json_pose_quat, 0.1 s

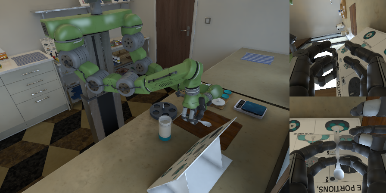R 646 61 230, 16 4 -99, 0 100 4, 3, tips 18 -10 129, 18 9 129, -18 9 131, -18 -9 131. L 594 101 227, -1 -100 -4, 20 4 -98, 26, tips 18 21 147, 18 -21 147, -18 -21 147, -18 21 147. Base. Camera 936 -508 759, -62 57 -54, 70 72 -5
{"right": {"position": [0.646, 0.061, 0.230], "rotation": [0.078, 0.003, 0.997, 0.020], "gripper": 0.003, "thumb": [0.018, -0.010, 0.129], "index": [0.018, 0.009, 0.129], "middle": [-0.018, 0.009, 0.131], "ring": [-0.018, -0.009, 0.131]}, "left": {"position": [0.594, 0.101, 0.227], "rotation": [0.068, 0.077, 0.718, -0.689], "gripper": 0.026, "thumb": [0.018, 0.021, 0.147], "index": [0.018, -0.021, 0.147], "middle": [-0.018, -0.021, 0.147], "ring": [-0.018, 0.021, 0.147]}, "base": [0.000, 0.000, 0.000]}

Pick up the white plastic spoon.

{"right": {"position": [0.647, 0.062, 0.230], "gripper": 0.000, "thumb": [0.018, -0.008, 0.128], "index": [0.018, 0.005, 0.127], "middle": [-0.018, 0.001, 0.126], "ring": [-0.018, -0.001, 0.126]}, "left": {"position": [0.594, 0.099, 0.226], "rotation": [0.067, 0.076, 0.718, -0.689]}}
